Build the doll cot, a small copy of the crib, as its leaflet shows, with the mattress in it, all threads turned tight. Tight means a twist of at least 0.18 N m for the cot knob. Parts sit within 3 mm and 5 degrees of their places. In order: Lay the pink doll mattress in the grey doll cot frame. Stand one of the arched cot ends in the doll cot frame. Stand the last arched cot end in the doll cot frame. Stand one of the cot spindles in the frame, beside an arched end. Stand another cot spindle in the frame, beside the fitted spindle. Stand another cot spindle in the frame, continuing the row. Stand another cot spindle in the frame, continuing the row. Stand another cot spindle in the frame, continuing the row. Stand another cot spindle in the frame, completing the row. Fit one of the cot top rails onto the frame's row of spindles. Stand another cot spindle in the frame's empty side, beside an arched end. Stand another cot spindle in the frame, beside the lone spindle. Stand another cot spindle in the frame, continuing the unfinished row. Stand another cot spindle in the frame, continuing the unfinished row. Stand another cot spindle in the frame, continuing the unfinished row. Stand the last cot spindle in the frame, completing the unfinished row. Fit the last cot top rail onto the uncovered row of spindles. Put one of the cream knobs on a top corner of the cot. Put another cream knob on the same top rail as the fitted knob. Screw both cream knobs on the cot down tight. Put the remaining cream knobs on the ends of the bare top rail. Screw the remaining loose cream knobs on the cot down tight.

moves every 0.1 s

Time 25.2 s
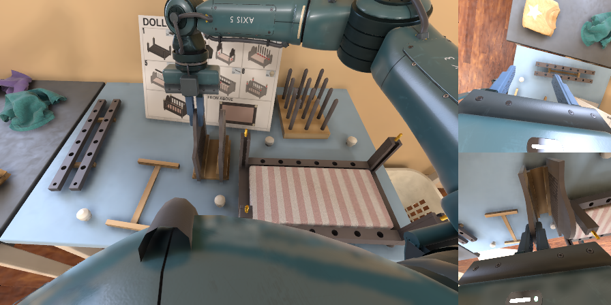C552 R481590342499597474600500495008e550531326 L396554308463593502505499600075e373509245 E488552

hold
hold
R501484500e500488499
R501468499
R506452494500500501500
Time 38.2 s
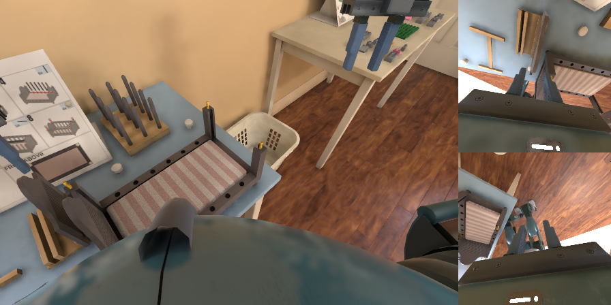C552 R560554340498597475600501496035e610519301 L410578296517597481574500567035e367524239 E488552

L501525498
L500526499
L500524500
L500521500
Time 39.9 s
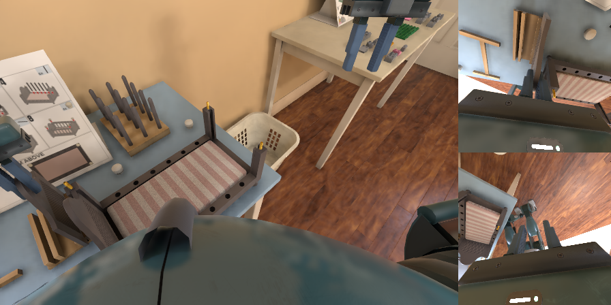C552 R561554340498597475600501496035e610519301 L411589296517597481574500567008e367527239 E488552

L502452501
L504443502
L506439502500500499500e505480505
L506437502e506477505
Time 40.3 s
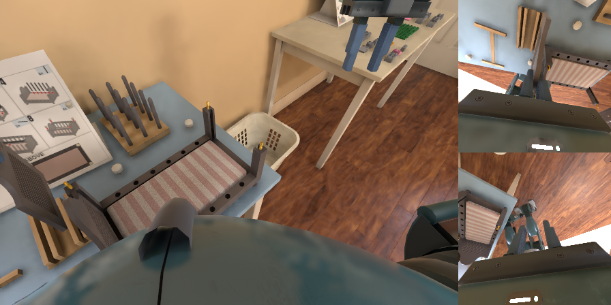C552 R561554340498597475600501496035e610519301 L412563297518597481574499567008e368521240 E488552

L506438502e508477509
L508441503e509477511
L516451507501500499500e511478515
L527462512502500498500e514477518
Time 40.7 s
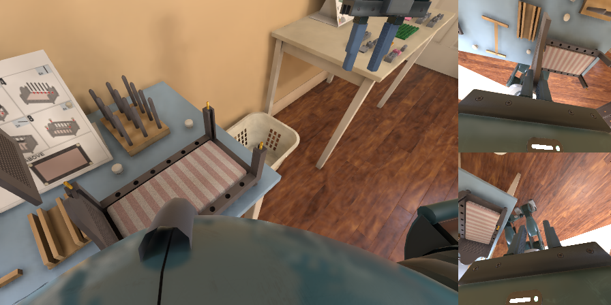C552 R560554340498597475600501496035e610519301 L417540299519597482574498567008e372511244 E488552

L541479517503500497500e516480523
L552494522504500496500e517484527
L558503524505500495500e518488529
R500500500 L559505525506500494500e519490529
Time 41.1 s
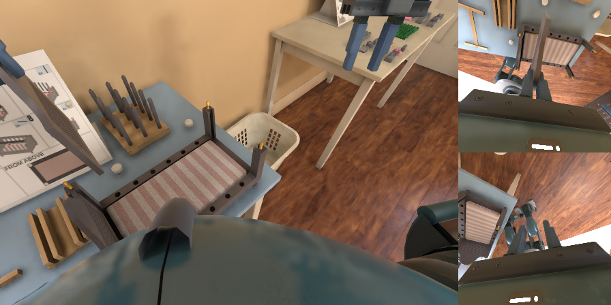C552 R560554340498597475600500496035e610519301 L439537308524596488574490566008e379504255 E488552

L559506525506499493500e521492529
L559506525506499493500e523494530
L560506526506499493500e526494530
L560506526506500493500e529495530
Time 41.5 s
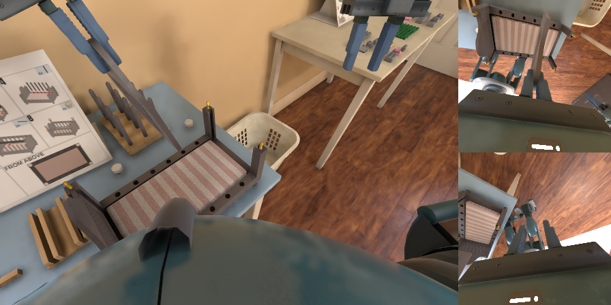C552 R560554340499597475600500496035e610519301 L464539318533594496572478566008e390500268 E488552

L560506526506500493500e532496530
L559506525505499494500e534498529
L555507523505499495500e534499527
L547510520504500496500e531502523
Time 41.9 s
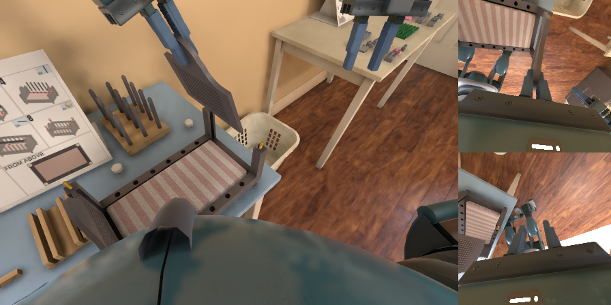C552 R560554340498597475600501496035e610519301 L488542328540592502570468564008e404499281 E488552

L532516514
L516521508
L505515504501499499500
L501506501
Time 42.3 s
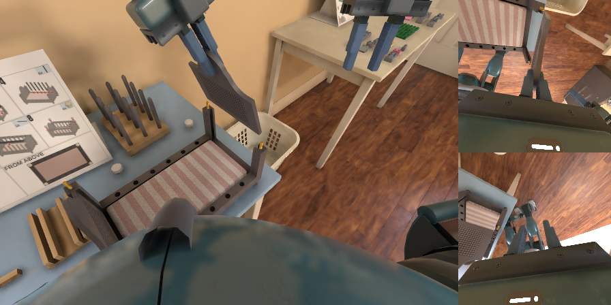C552 R561554340498597475600501496035e610519301 L495549330542591503569466564008e410501286 E488552

hold
hold
hold
L500506498501501500500
L501512497501502500500
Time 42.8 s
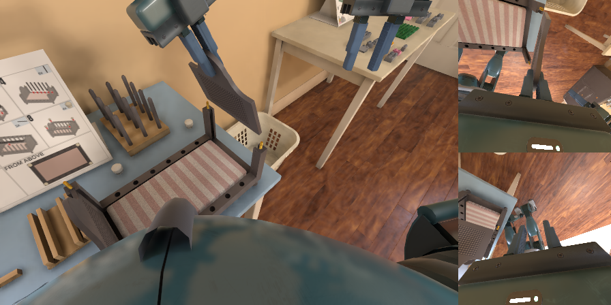C552 R560554340498597475600501496035e610519301 L495550330542591504569466564008e410501286 E488552

L501515497
L500514499
L499511500
L500507500
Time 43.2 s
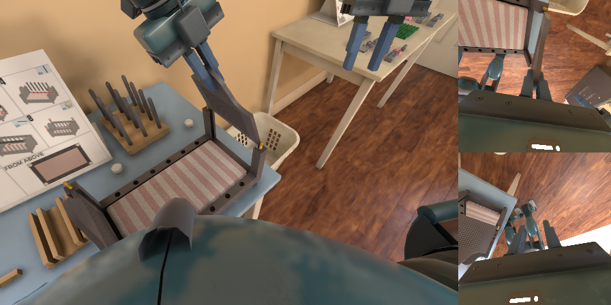C552 R560554340498597475600501496035e610519301 L495556329542591503570466563008e409504287 E488552

L500505500
L500505500
L499504500
L499503499
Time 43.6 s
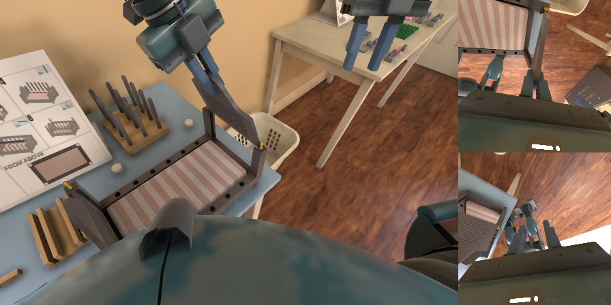C552 R560554340498597475600501496035e610519301 L495557329542591504570465563008e408505287 E488552

L500502500499499502500
L501501501497499504500
L505500505494500508500
L508499509491501510500
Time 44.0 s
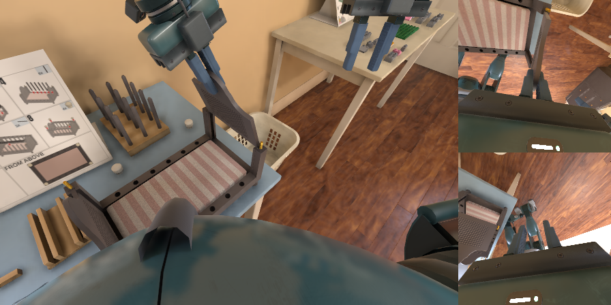C552 R561554340498597475600501496035e610519301 L496557330538592500571471564008e412504289 E488552

L511499510490501512500
L511499510490500511500
L511500509491500511500
L510501508492500509500
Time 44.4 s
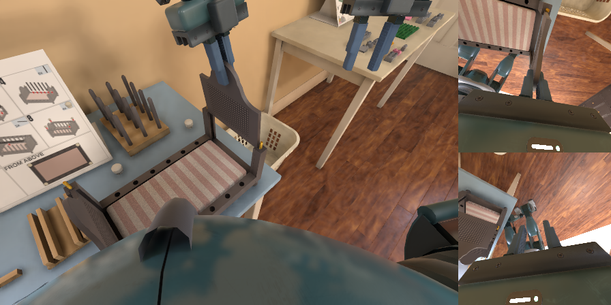C552 R560554340498597475600500496035e610519301 L501556335524596487574491567008e429504294 E488552

L508503506494500507500
L505505504
L502503502499500502500
hold
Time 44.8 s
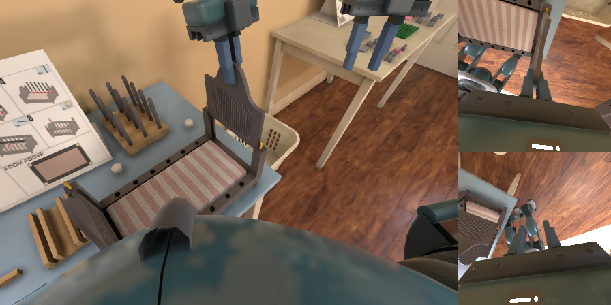C552 R561554340498597475600501496035e610519301 L503558337517597482574500567008e438506296 E488552

hold
hold
L500510500
L500521500e497506502
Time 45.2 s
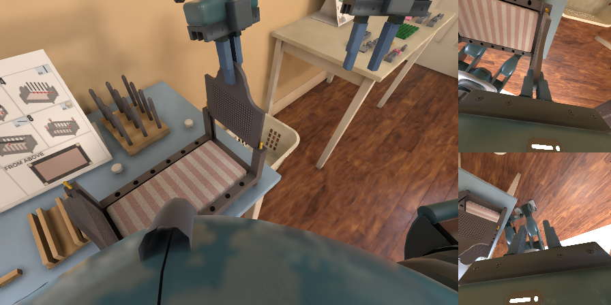C552 R560554340498597475600501496035e610519301 L503559337517597482574500567008e438507297 E488552

L500528500e498509504
L500528500e498510504
L500529500e498512504
L500528501e499513504
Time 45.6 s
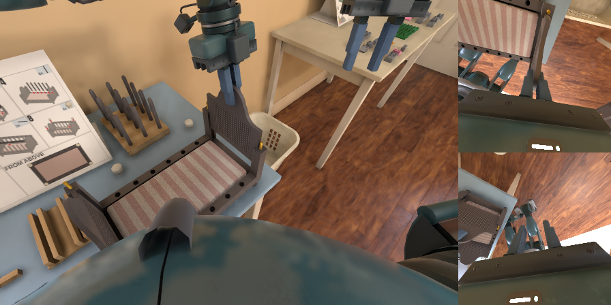C552 R560554340498597475600501496035e610519301 L503572337517597482574500567008e437511298 E488552

L500527501e500513504
L500524500e500511504
L500519500e500508503
L500513500
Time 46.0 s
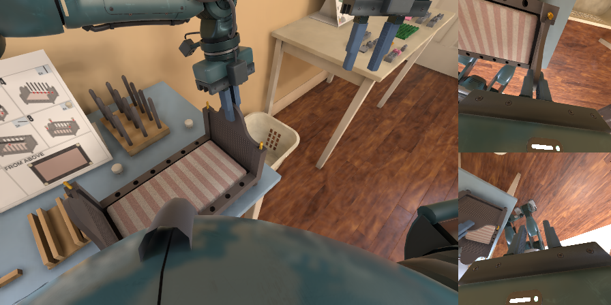C552 R560554340498597475600501496035e610519301 L503582337517597481574500567008e437516300 E488552

L500506500
L500503500
hold
hold
L500504500500500500527
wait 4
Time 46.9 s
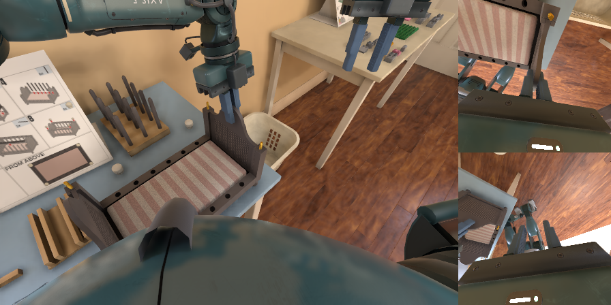C552 R561554340498597475600501496035e610519301 L503583337517597481574500567008e437517300 E488552

hold
hold
hold
hold
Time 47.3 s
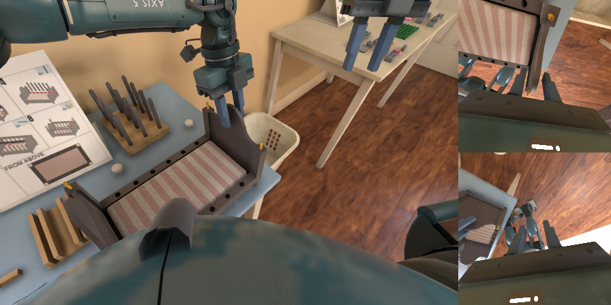C552 R561554340498597475600501496035e610519301 L503584337517597481574500567035e437517300 E488552

hold
hold
hold
L500486500
L499471500500500500495
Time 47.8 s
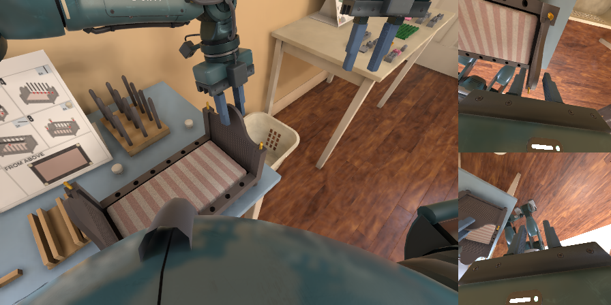C552 R560554340498597475600501496035e610519301 L503582337517597481574500567035e437516300 E488552

L496462501500501500500
L490464502500502500491
L477476504501503500500
L464491506503505501500
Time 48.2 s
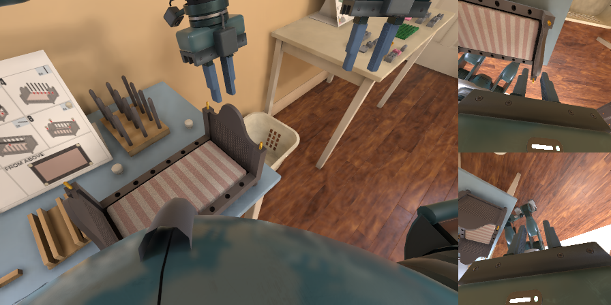C552 R560554340498597475600501496035e610519301 L496568338516597482576499565026e433510297 E488552

L451505509504508502500e468497492
L444512510505510502500e464500491
L441515511505512503500e464504490
L439516511506513503500e464506490
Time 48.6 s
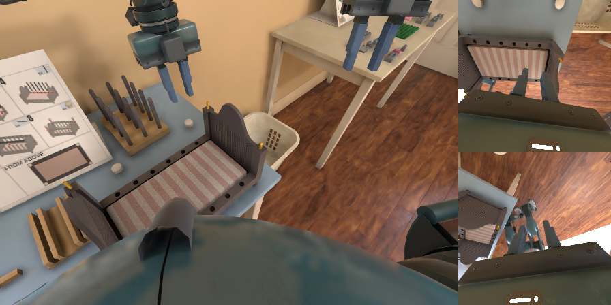C552 R561554340498597475600501496035e610519301 L473572343511599488586497552026e419510294 E488552

L440516511506514504500e467506488
L440516511506514504500e469506487
L440516511506513504500
L441515511506511504500
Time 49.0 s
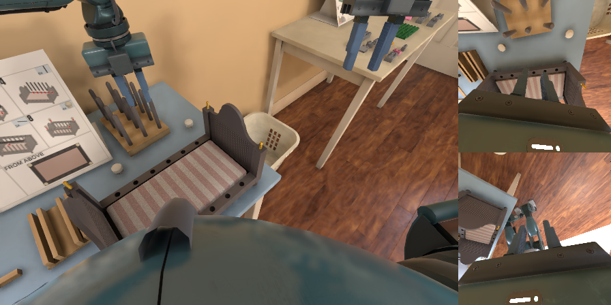C552 R560554340498597475600501496035e610519301 L447579348504600496594498534026e405513289 E488552

L444516510505509504500
L452516508503507503500
L467519506502505502500
L482521503
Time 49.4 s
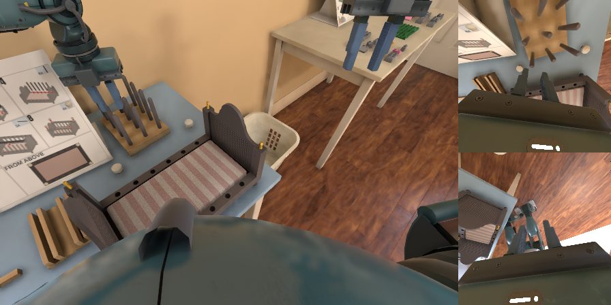C552 R561554340498597475600501496035e610519301 L430586351501600500597499524026e397518284 E488552

L493514501
L498506500500500501500
hold
hold
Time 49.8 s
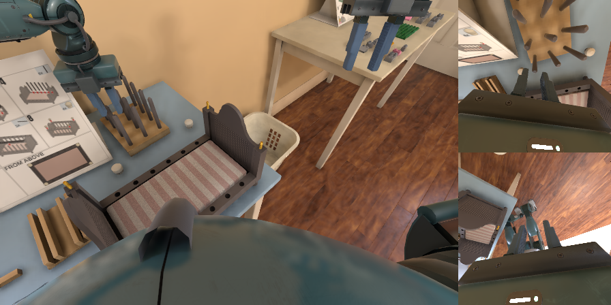C552 R560554340498597475600501496035e610519301 L429589351500600500597500524026e396520285 E488552

hold
L500511501
L500523501e502507503
L499528501
